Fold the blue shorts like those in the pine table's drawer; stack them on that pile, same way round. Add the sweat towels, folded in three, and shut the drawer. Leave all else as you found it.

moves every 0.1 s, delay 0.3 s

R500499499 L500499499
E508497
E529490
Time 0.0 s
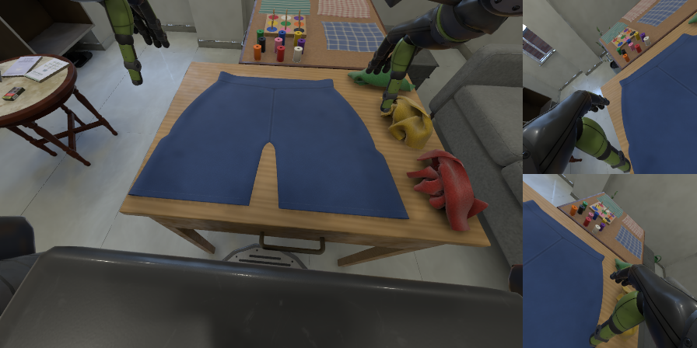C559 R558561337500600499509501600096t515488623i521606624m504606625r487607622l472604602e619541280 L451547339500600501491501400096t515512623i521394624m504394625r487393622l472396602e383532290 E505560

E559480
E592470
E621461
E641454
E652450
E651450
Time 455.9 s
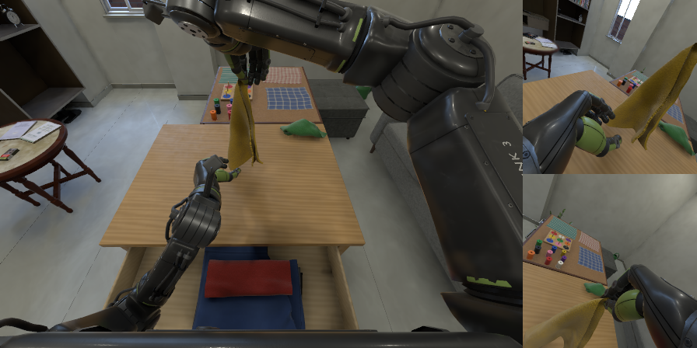C550 R491552367510597524536474590000t514545622i522551626m504545624r487547621l472549610e550526311 L478597338552550570580500440030t515476625i521431626m504430626r488430622l473428609e431627257 E500550

L519502505500492500500e525500510
L518503505500493500500e524500507
L514503506500494500500
L511504507500495500500
L508504508500496500500
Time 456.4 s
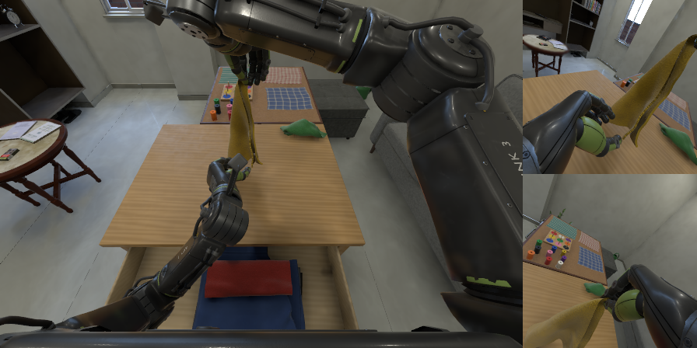C550 R491553367510597524536474590000t514545622i522551626m504545624r487547621l472549610e550526311 L486598340543550575587500451030t515476625i521431626m504430626r488430622l473428609e441627263 E500550

L506505508
L503505509500499500500
L500505510
L499505511
L499506512
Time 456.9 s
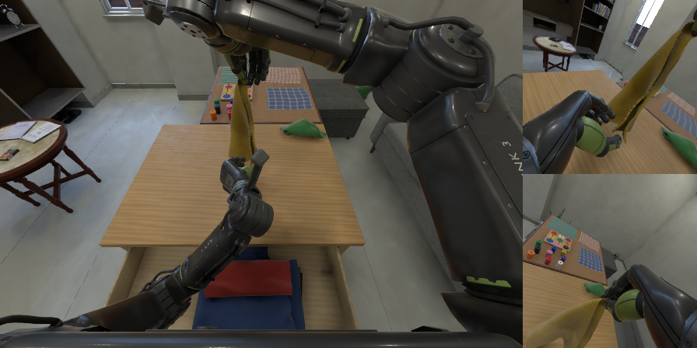C550 R491552367510597524536474590000t514545622i522551626m504545624r487547621l472549610e550526311 L491602346537550578590500457030t515476625i521431626m504430626r488430622l473428609e447626264 E500550

L500506512
L500505511e496497506
L499503508
L499501505
L500501502
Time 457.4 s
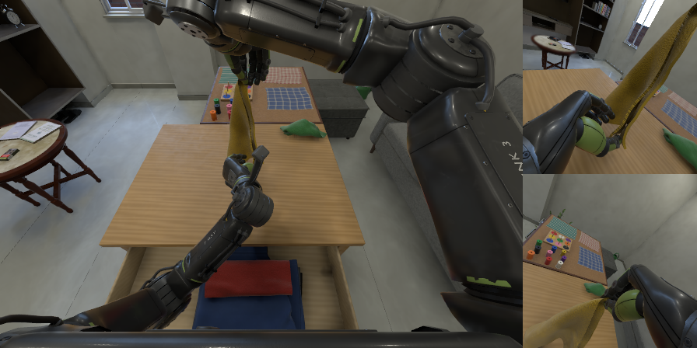C550 R491552367510597524536474590000t514545622i522551626m504545624r487547621l472549610e550526311 L491605352537550578591500458030t515476625i521431626m504430626r488430622l473428609e446625266 E500550

hold
hold
hold
hold
hold
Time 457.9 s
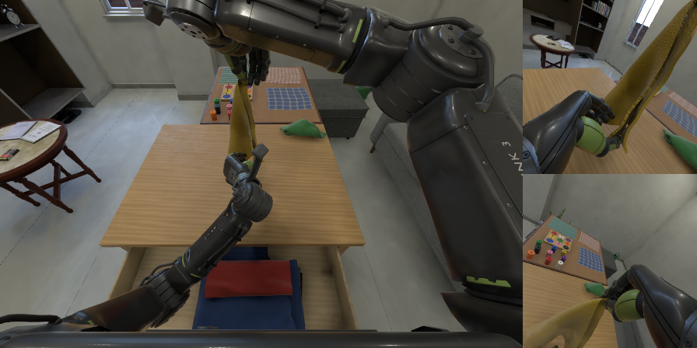C550 R491553367510597524536474590000t514545622i522551626m504545624r487547621l472549610e550526311 L490606354537550578591500457030t515476625i521431626m504430626r488430622l473428609e445625267 E500550

hold
hold
hold
L501497499t500494500i500506500m500506500r500505500l500505500
L502496499
L502496499t500494500i500506500m500506500r500506500l500505500
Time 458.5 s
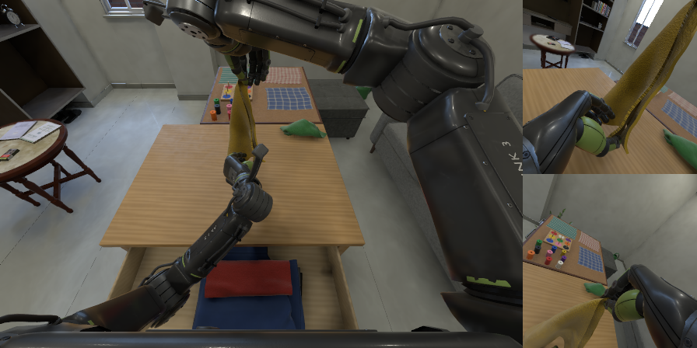C550 R491553367510597524536474590000t514545622i522551626m504545624r487547621l472549610e550526311 L490606354537550578591500457030t515476625i521431626m504430626r488430622l473428609e445625267 E500550

L502496499t500495500i500506500m500506500r500506500l500505500
L502496499t500495500i500506500m500506500r500506500l500505500
L502496500t500495500i500507500m500506500r500506500l500505500
Lt499495500i500507500m500506500r500506500l500505500
Lt499495499i500507499m500506499r500506500l500505500
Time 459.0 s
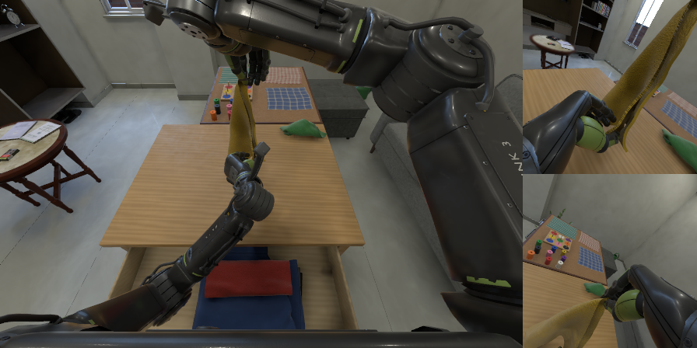C550 R491553367510597524536474590000t514545622i522551626m504545624r487547621l472549610e550526311 L491604354537550578591500457010t516466625i521442626m504441626r488440622l472437609e447625268 E500550

Lt500494500i500507499m500506500r500506500l500505500
Lt500494500i500507499m500506500r500506500l500505500
Lt500497499m500506499r500506499l500505500
Lt501488496i499508497m500505497l500507500
Lt502473489i498515494m501508495
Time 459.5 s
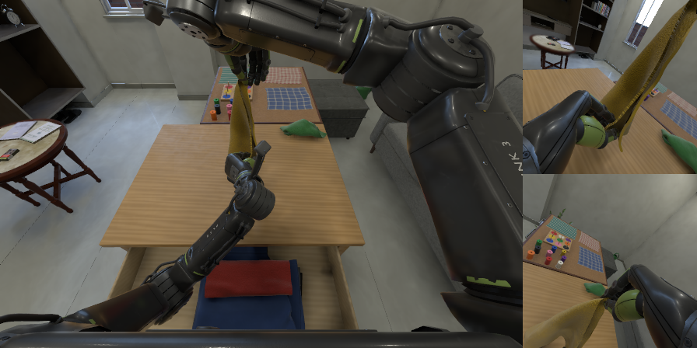C550 R491553367510597524536474590000t514545622i522551626m504545624r487547621l472549610e550526311 L492604354537550578591500457001t515464626i522448626m504448627r487450622l472445609e447625268 E500550

Lt504461481i497521490m501511493r500501500l501503500
Lt505459479i497523489
Li496523489
hold
Lm503511494
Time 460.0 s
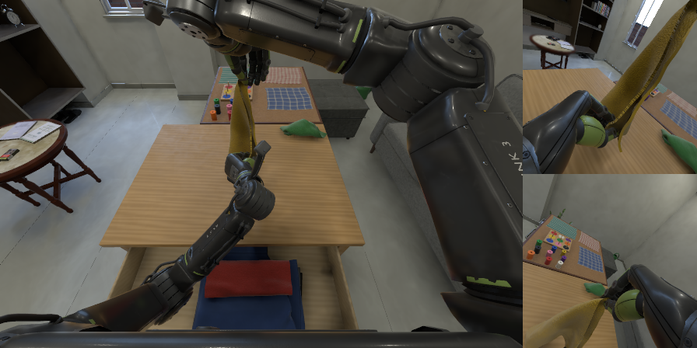C550 R491553367510597524536474590000t514545622i522551626m504545624r487547621l472549610e550526311 L492604354537550578591500457000t515462625i522448626m502449626r487453621l472451609e447625268 E500550

hold
hold
hold
hold
hold
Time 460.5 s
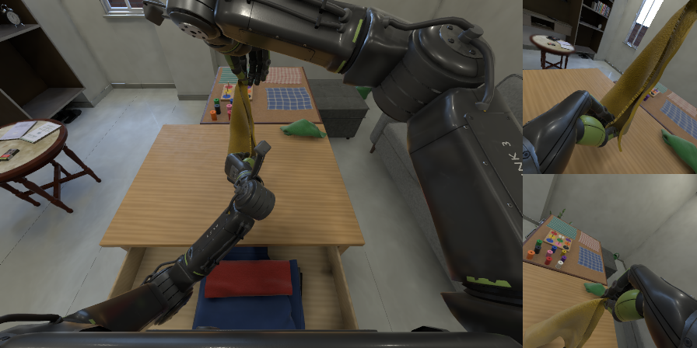C550 R491553367510597524536474590000t514545622i522551626m504545624r487547621l472549610e550526311 L491604354537550578591500458000t515462625i522448626m503449626r487453621l473451609e447625268 E500550

hold
R503499499501499500500 L497497499500502502500
R506498499501498500500 L493496500500504505500
R509498500501497500500 L488494502499506507500
R511498501501496500500 L485492503498508509500
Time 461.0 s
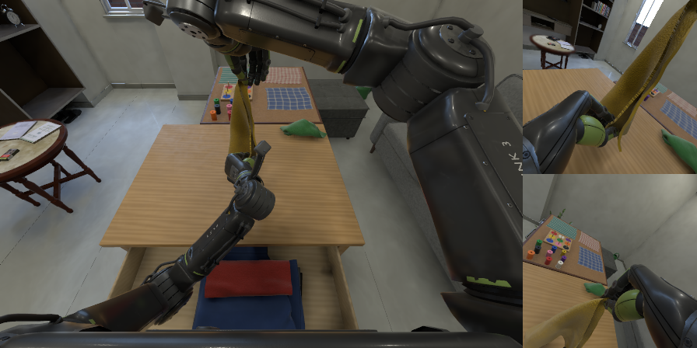C550 R491553367509596525535474590000t514545622i522551626m504545624r487547621l472549610e551526311 L491604354537551578590501457000t515462625i522448626m504449626r487453621l473451609e446625268 E500550

R511498501501496500500 L484491503498509510500e470492514
R511498501501495500500 L484491503499509510500e469490514
R511498500501495500500 L484490503499508510500e473490511
R511498500501495500500 L485489503499508510500
R510499500501495500500 L486490503498509510500
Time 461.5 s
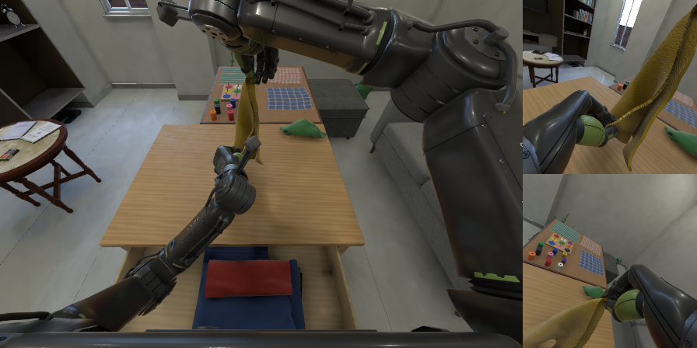C550 R497552368508596527527472592000t514545622i522551626m504545624r487547621l472549610e559527311 L483600356539559570581515443000t515462625i522448626m504449626r487453621l473451609e434621273 E500550

R510499500501496501500 L486489504498509510500
R510499500502495501500 L486488504498509510500
R510500500502495500500 L486488504499509510500
R510502500501495500500 L487487504499509510500
R509503499501495500500 L487486504498508510500
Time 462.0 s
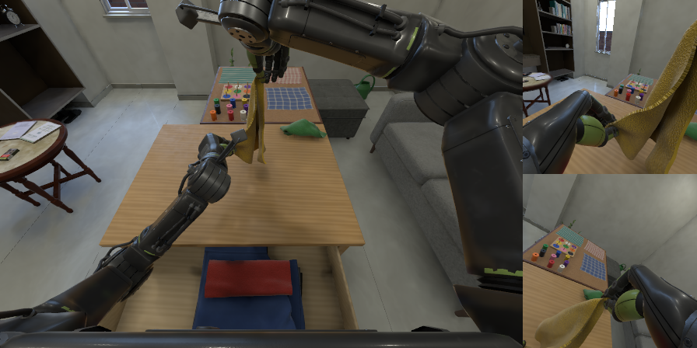C550 R501552369505595530520470593000t514545622i522550626m504545624r487547621l472549610e568528311 L476595358538568563568526431000t515462625i522447626m504449626r487453621l473451609e422616278 E500550

R508503499501495500500 L487485505498508510500
R508504500501495501500 L488486504498509509500
R508504500501495501500 L489485504499509509500
R507504499501495500500 L490484505499509510500e482480509
R506504498501495500500 L490484505499508510500e483479510
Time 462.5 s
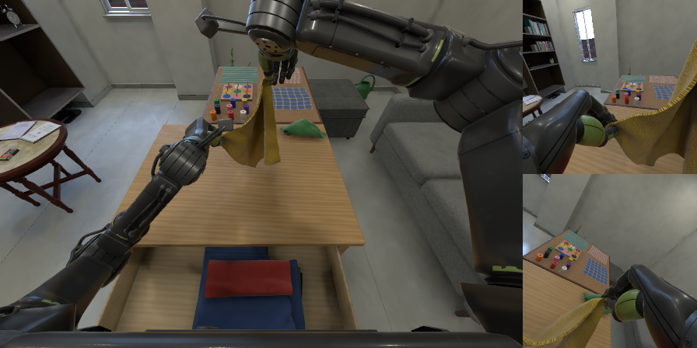C550 R506554369501595532511468594000t514545622i522550626m504545624r487547621l472549610e576531310 L468589361534576555550534421000t515462625i522447626m504449626r487453621l473451609e412608282 E500550

R506506499502495500500e511503497 L490484505498508510500
R506506499502496500500 L491483505498509510500
R505505499501495501500 L492482505499509510500
R504507499501495501500 L493482505499509510500
R504507499501495500500 L494482505498509509500
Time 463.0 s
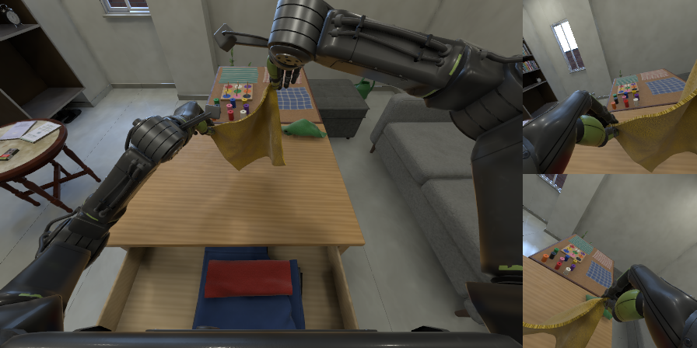C550 R509557370499594534503466594000t514545622i522550626m504545624r487547621l472549610e582533308 L463581363527584547530540413000t516462625i522447626m504449626r487453621l473451609e404597287 E500550

R503507498501495500500 L493482505498508510500
R502506499501495500500 L494482505499508510500
R502507499501495500500 L495482505499509510500
R502508498501495501500 L495482505499509509500
R501507498501496501500 L496483504499508508500
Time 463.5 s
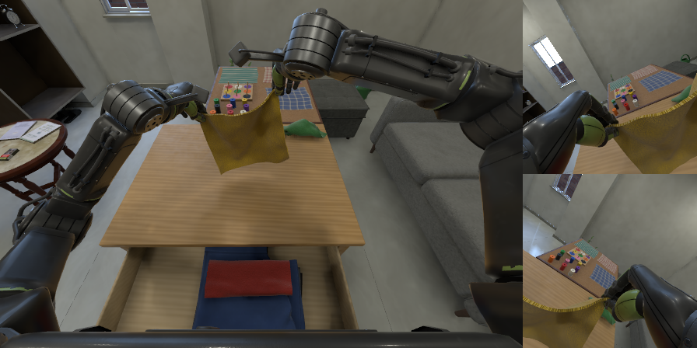C550 R510562370495593536494464593000t514545622i522551626m504545624r487547621l472549610e587537307 L458571367518590541505541409000t516462625i522447626m504449626r487453621l473451609e400586292 E500550

R501505499502496500500 L497485504499506508500
R501504499501497500500 L498489503499505506500
R501503499500498500500 L500492501499504504500
L500495500
L500497499
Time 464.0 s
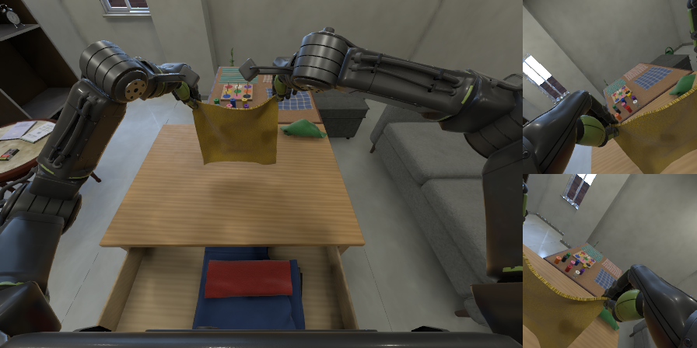C550 R510566369492593537488463592000t514545622i522551626m504545624r487547621l472549610e591541306 L456565369510592537488538408000t516462625i522447626m504449626r487453621l473451609e399578295 E500550

hold
hold
hold
hold
hold
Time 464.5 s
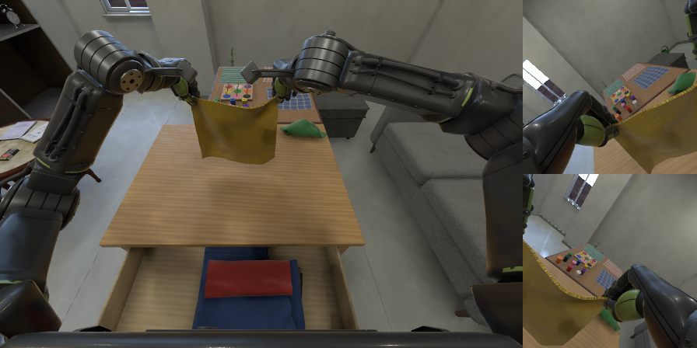C550 R510566370492593537487463592000t514545622i522551626m504545624r487547621l472549610e591541306 L456564369509593537487538408000t516462625i522447626m504449626r487453621l473451609e399577296 E500550

hold
hold
hold
hold
R500501503501500500500 L501500503501499501500
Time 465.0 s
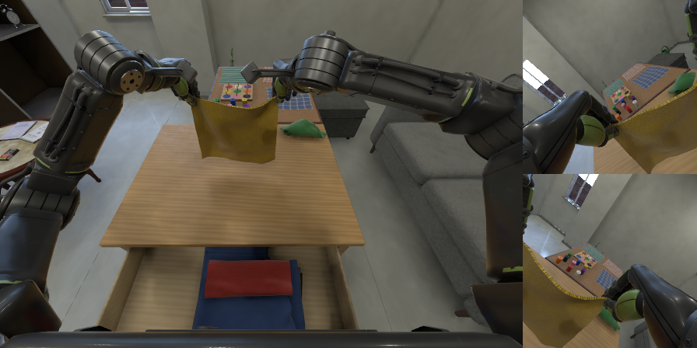C550 R510566370492593537487463592000t514545622i522551626m504545624r487547621l472549610e591541306 L456564369509593537487538408000t516462625i522447626m504449626r487453621l473451609e399577296 E500550

R501502508502501500500 L500502508502499501500
R502504514503501500500 L500504514503499500500
R501505518503502500500 L499506518503498500500
R501507519504502500500 L500506519504498501500
R501506519504501501500e495505503 L500506519504498501500
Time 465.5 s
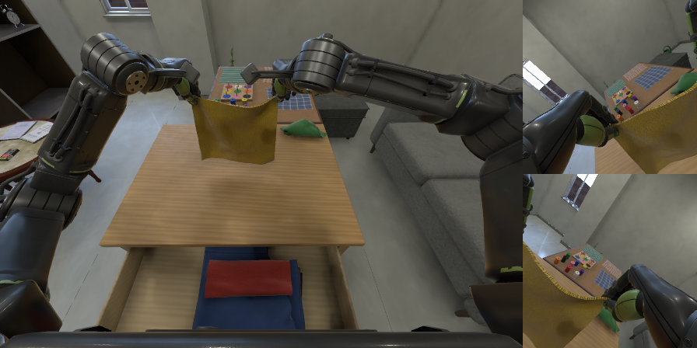C550 R511567373492592539488460591000t514545622i522551626m504545624r487547621l472549610e590542306 L456565373508592539488540409000t516462625i522447626m504449626r487453621l473451609e400578296 E500550

R501506518504501501500e495506503 L500507519504498500500
R501506519504501500500e494505503 L500507519504499500500
R501508520504500500500 L500507519504500500500
R501506521505500500500 L500507521505500500500
R501507522505500501500 L500507523505499500500
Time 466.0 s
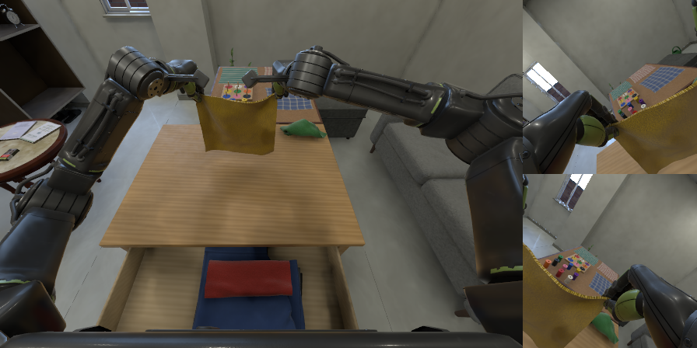C550 R511571384493589545490455589000t514545622i522551626m504545624r487547621l472549610e587545308 L455569384506589545491545411000t516462625i522447626m504449626r487453621l473451609e403580297 E500550

R500507523505500501500 L501507523505500499500
R501508520505500501500 L501507519505500499500
R500509514504500501500 L500509514504500500500
R501512505504500501500 L501512505504500500500e500507495
R501515497504500501500 L500515496504500499500
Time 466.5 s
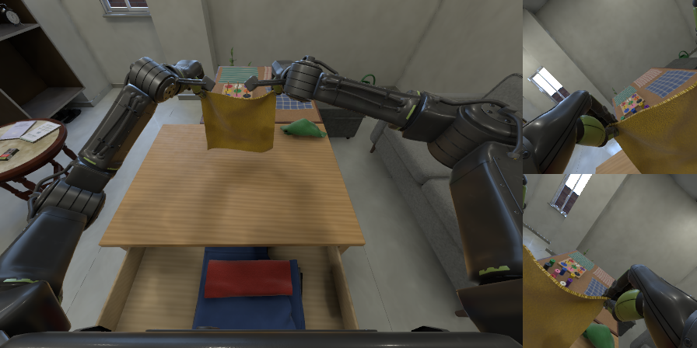C550 R511575397493585552491448585000t514545622i522551626m504545624r487547621l472549610e583550310 L455573397507585552491552415000t516462625i522447626m504449626r487453621l473451609e407583299 E500550

R501517490504500501500 L500517489504500499500
R501518487503500500500 L501518486503500500500
R501516485503500500500e506510497 L501516485503500500500
R500514483503500500500 L501515483
R501513481 L501513481502500500500
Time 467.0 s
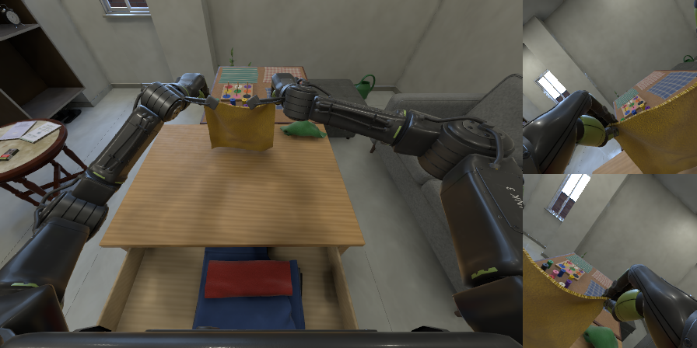C550 R511585395492581557491442581000t514545622i522551626m504545624r487547621l472549610e585558309 L455583395507581558492558419000t516462625i522447626m504449626r487453621l473451609e406590294 E500550

R500512480502500501500 L500511481502500500500
R501513480 L500513480
R501513481502500500500 L501513480501500500500
R500513482502500500500 L501513481502500500500
R500514482 L501513482502500500500
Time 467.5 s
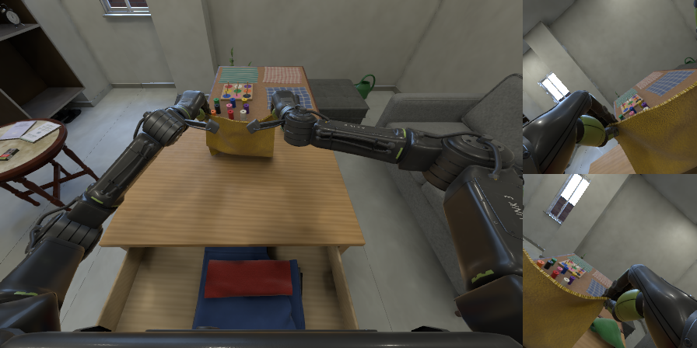C550 R511592386491579560492439579000t514545622i522551626m504545624r487547621l472549610e589563307 L455590386508580560492561421000t516461625i522447626m504449626r487453621l473451609e402597285 E500550

R501515482501500500500e503509496 L501514482502500500500
R501514483502500500500e503508496 L500514482502500499500
R501514483502500501500e502510496 L500514483
R500515483502500501500 L501515483502500500500
R501515483502500500500 L501515483
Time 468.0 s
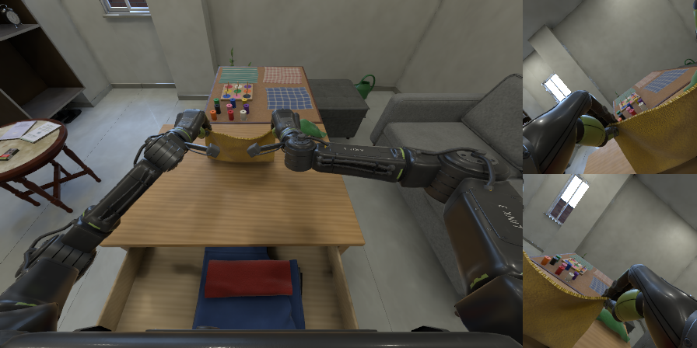C550 R511600377491577563492436577000t514545622i522551626m504545624r487547621l472549610e591569305 L455598377508577563493564423000t516461625i522447626m504449626r487453621l473451609e399603276 E500550

R501515483502500500500 L501515483502500500500e496507483
R501515484502500500500 L501514483e496507482
R500515484502500500500 L501515483502500500500e498508481
R500515484502500500500 L501515483e499509480
R500515483502500500500 L500515484502500500500
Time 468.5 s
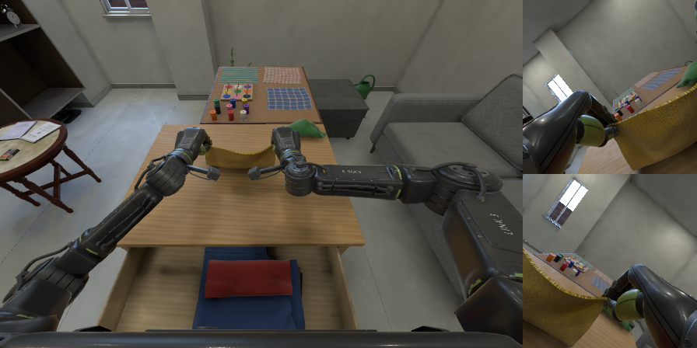C550 R511608368491575566492434575000t514545622i522551626m504545624r487547621l472549610e592576302 L455606368508575565493566425000t516461625i522447626m504449626r487453621l473451609e397608266 E500550

R501515483502500501500 L501515484
R501515484502500501500 L501515483502500500500
R501516484502500500500e498510496 L501515483502500500500
R500516484502500500500 L501515484502500500500
R500515484502500500500 L501515484502501500500
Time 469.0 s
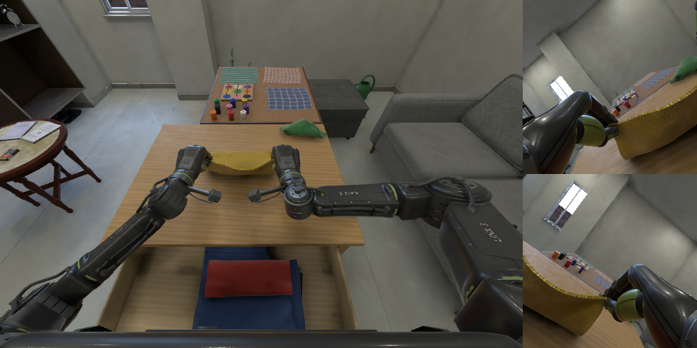C550 R511617360491572568492431572000t514545622i522551626m504545624r487547621l472549610e593583299 L456615360508573568493569428000t516461625i522447626m504449626r487453621l473451609e397613255 E500550

R500515483502500500500 L501515483502500499500
R500515483 L500515483502500499500
R500515483502500501500 L501514483502500500500
R501515483502500501500 L501514483502500500500
R501515483502500500500e498510495 L501514483502500500500
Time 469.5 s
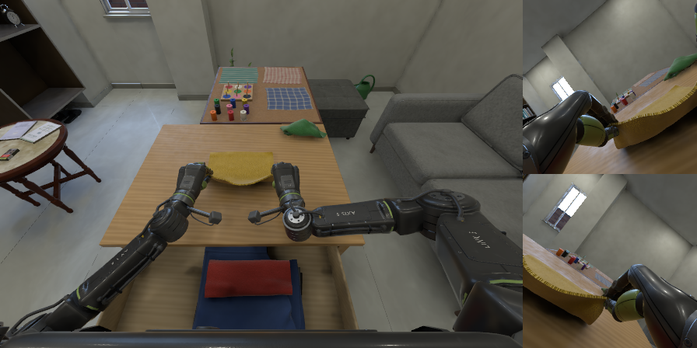C550 R511625351491570571492429570000t514545622i522551626m504545624r487547621l472549610e592589296 L456624351509570571493571430000t516461625i522447626m504449626r487453621l473451609e400617242 E500550

R501513483502500500500e497508496 L500514482502500500500
R500513483 L500513482
R500512484501500500500 L501512484501500500500e508502479
R500511486501500500500 L501510487501500500500e508502482
R500508490 L501508490501500500500e508502485
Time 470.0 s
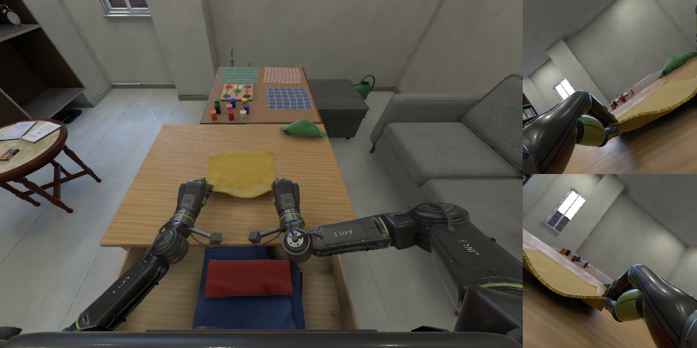C550 R511633343490568573493427567000t514545622i522551626m504545624r487547621l472549610e591595293 L455632343509568573493573432000t516461625i522447626m504449626r487453621l473451609e404620229 E500550

R501505493501500500500 L500505493e506501489
R501502496 L500502496e503501494
Le501500498
hold
hold
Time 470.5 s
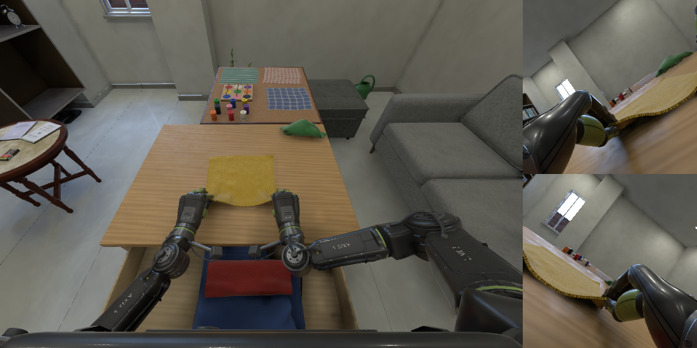C550 R511637338490567574493425566000t514545622i522551626m504545624r487547621l472549610e590598291 L455636338509567574493574433000t516461625i522447626m504449626r487453621l473451609e408620222 E500550

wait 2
R500499500 L500499500501500500500
R500500501
hold
R500499500
hold
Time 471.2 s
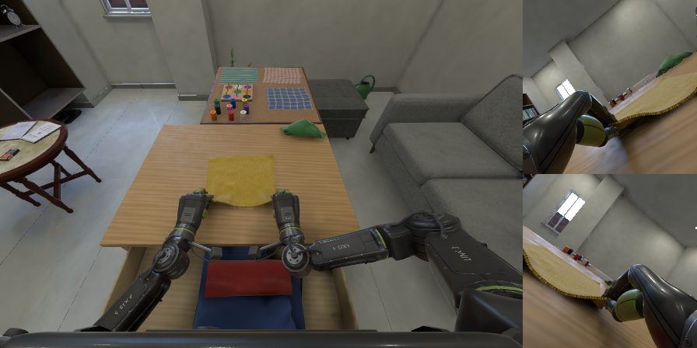C550 R511638338490567574493426566000t514545622i522551626m504545624r487547621l472549610e590598291 L455636338509567574493575434000t516461625i522447626m504449626r487453621l473451609e408621222 E500550

hold
Rt505524487i497481491m500496497r500503501l500502500 Lt504466483i497521491m501509495r500497501l499497500
Rt502505497i499498499m499510501r500509501l498510501 Lt501486494i499503498m500495499r500492501l497487502
Rt501481502i500517500m499527504r499525501l498523501 Lt500512499i499486500m500483500r499473502l499475501
Rt501471503i500524500m500528502r499529501l501525500 Lt499522499i499478499m501479500r499471501l501475499
Rt502470502i499524498m501516499r500518499 Lt499526500i499477498m501484499r501482499
Rt500486500i499513499m501509498r501507499 Lt499514500i500488499m500489500r501494498
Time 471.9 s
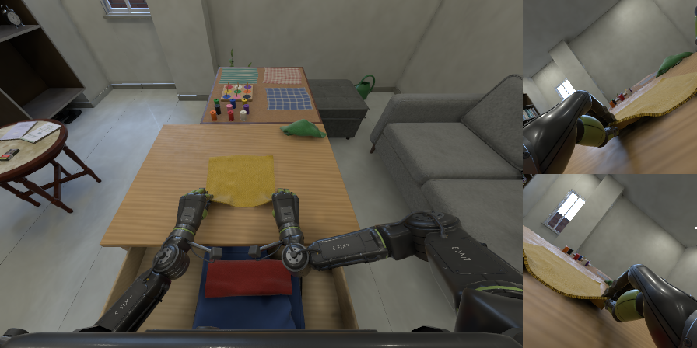C550 R511638338490567574493426566000t513542622i522555626m503555625r487558622l470560611e590598291 L455636338509567574493575434003t516461624i521444626m503442625r487442623l470438611e408621222 E500550

Rt500494500i499504500l501503499 Lt500504500
Rt500495500i500499500
Rt500494501i500499500 Li500501500
hold
Rt500493501 Lt500503501
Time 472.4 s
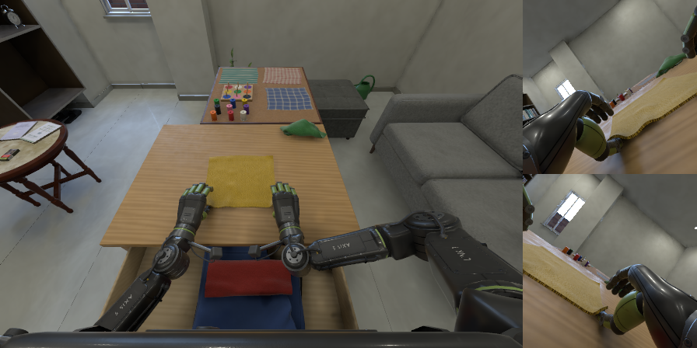C550 R511637338490567574493425566042t515520624i521576625m504576625r488577622l473578609e590598291 L455635338509567574493575434043t515481624i521424625m504423626r488423622l472422609e408621222 E500550

hold
Rt500492501
Lt501504500
R500501498499500500500t500491501 L500500499499500500500
R500501494497500500500 L501500495497500500500t501505500
R501500488495500500500 L501499489495500500500
R501499482493500499500t500490500 L500498483493500500500
R500498480492500499500t500491500 L500497481493500500500
R500497482492500499500t500491500 L500496483493500501500t499504500e481488502
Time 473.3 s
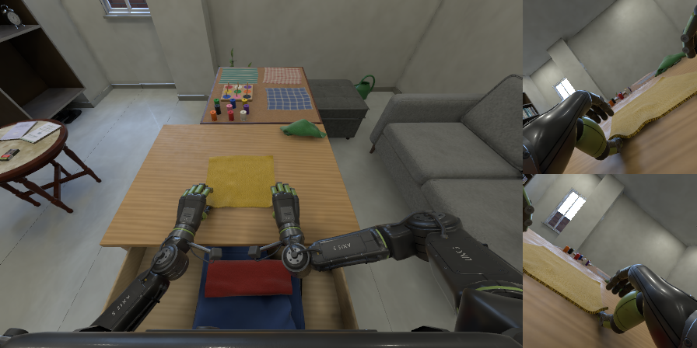C550 R511637335490570571493429570043t515519624i521576625m504576625r488577622l473579609e591598290 L456635335509571570493571430044t516482624i521424625m504423626r488423622l472422609e405619222 E500550

R500494486492500499500 L501493487491500501500t499501500e480488510
R500489491490500499500t500496500 L501488492490500501500t499498500
R500485496489500499500t500502500e501490507 L501485496489500502500t500497500
R500484498489500499500t500506500e500488510 L501484499489500502500
R499483503489500499500t500506500 L500483503489500501500
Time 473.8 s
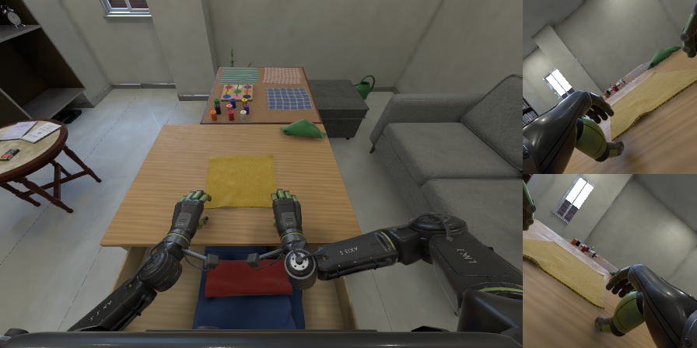C550 R511634327491581558492441581052t515510624i521576625m504576625r488577622l473579609e593598290 L456632327508581558493559419046t515485624i521424625m504423626r488423622l472422609e396613225 E500550

R498483508489500499500t500505500 L499483508489500501500
R497483513489500499500 L499484513489501501500
R497484517490500499500 L500485517489501501500
R497486519490500499500 L500486520489500501500
R497489520489499499500e498482511 L500489521489500501500
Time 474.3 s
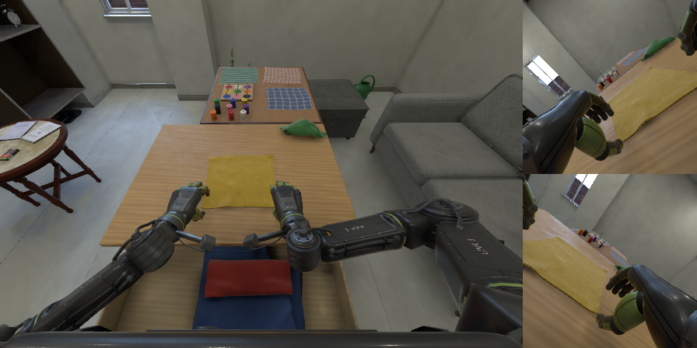C550 R510626330493591542491458590045t515517624i521577625m504576625r488577622l473579609e593590295 L456624330507590542491543410045t515483624i521424625m504423626r488423622l472422609e391610241 E500550

R498493520490499499500e498483510 L499492520490500501500
R498496519491500500500 L499496519491500501500
R497498518491500500500 L500498518491500500500
R497497518491500500500 L500498519491500500500
R497498518491500499500 L500498519492500501500
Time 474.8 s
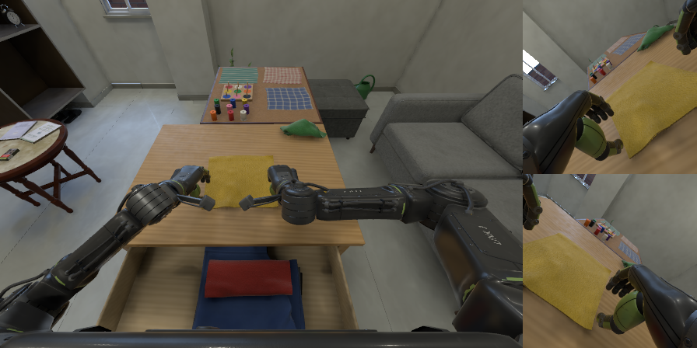C550 R509622340495597524490476596044t515517624i521577625m504576625r488577622l473579609e591582300 L455620340505597523490524403045t515483624i521424625m504423626r488423622l472422609e394608260 E500550

R498498517492500499500 L499498517493500501500
R498498513495500500500 L500498513494500500500
R498498509497500500500 L500498509496500500500
R500498505498500500500 L500498505498500500500
R501499502 L500498502
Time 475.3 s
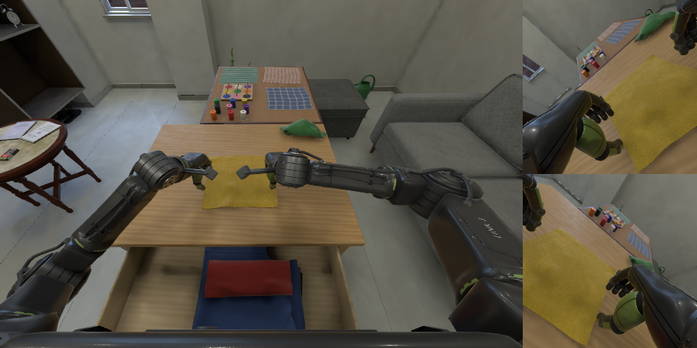C550 R507622349496600508490491599044t515517624i521577625m504576625r488577622l473579609e588579303 L455620349505600507490508401045t515483624i521424625m504423626r488423622l472422609e399606272 E500550

hold
hold
R500499499
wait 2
L500500498
hold
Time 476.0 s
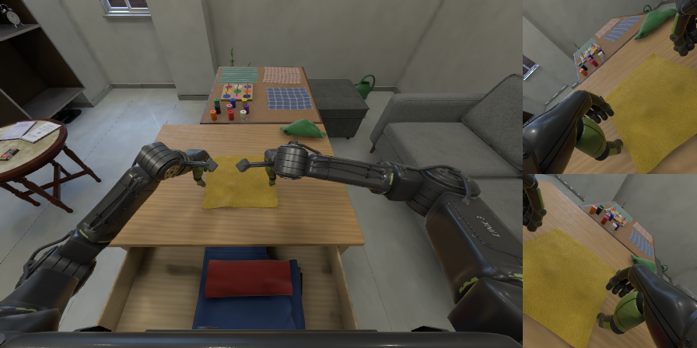C550 R507622350496600507490493599044t515517624i521577625m504576625r488577622l473579609e587578304 L455620350505600507490507401045t515483624i521424625m504423626r488423622l472422609e400605274 E500550

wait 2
R501503501499500500500 L501503501499499501500
R502509503498500500500 L501508503498498501500
R502515505497500500500e499501500 L502514504497498501500
R502518505497499500500 L502518504497498501500
R501519504497499500500 L501519503
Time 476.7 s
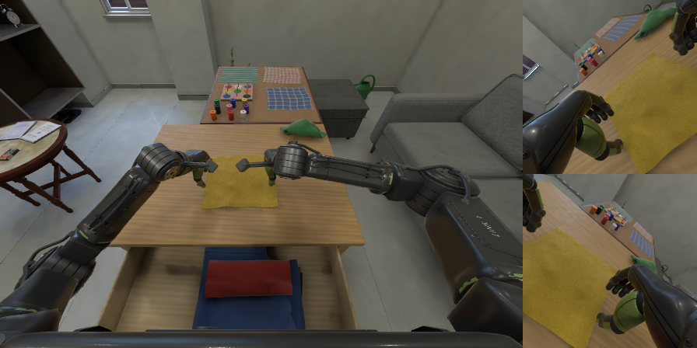C550 R507623351496600506490494599044t515517624i521577625m504576625r488577622l473579609e587579304 L455622350504600505491506401045t515483624i521424625m504423626r488423622l472422609e401606274 E500550

R501521502 L500519502499499500500
R500519501 L500518501
R500516500 L501515500
R501511500 L501511499
R501508500 L501507499
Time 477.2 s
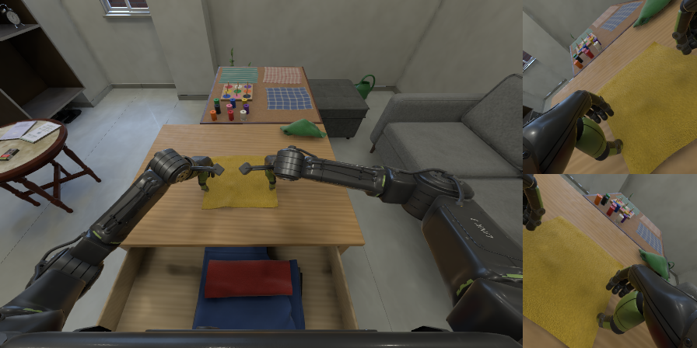C550 R507635353496600501489499599044t515517624i521577625m504576625r488577622l473579609e585582303 L455633352503600501493502400045t515483624i521424625m504423626r488423622l472422609e403608273 E500550

L501503499
L500501499
hold
hold
hold
